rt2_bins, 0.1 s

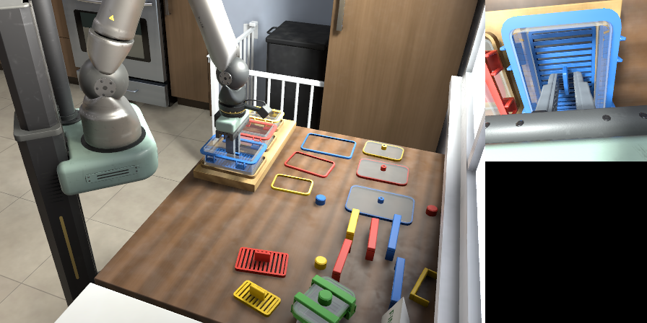R 318 -150 54, 0 0 -100, -69 -73 0, 20. Base. Camera -36 -1087 686, 31 78 -55, 93 -37 1

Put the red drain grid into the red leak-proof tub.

0 128 128 137 128 128 128 209 128 128 128
